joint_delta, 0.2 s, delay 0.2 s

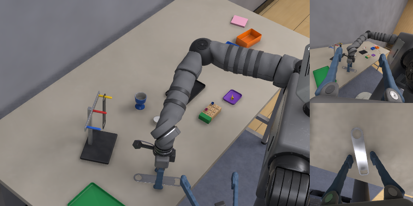R joints 87 9 -111 99 -120 82 52, 430 39 816, 0 0 -100, 26 -97 0, 59. L joints -6 31 68 144 -79 108 -51, 244 278 1208, 43 -90 -7, -90 -43 3, 124. Camera 220 1059 2233, 17 -69 -71, -94 -32 8

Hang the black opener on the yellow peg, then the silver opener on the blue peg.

R496499498497497497501471 L500500499500500500500500
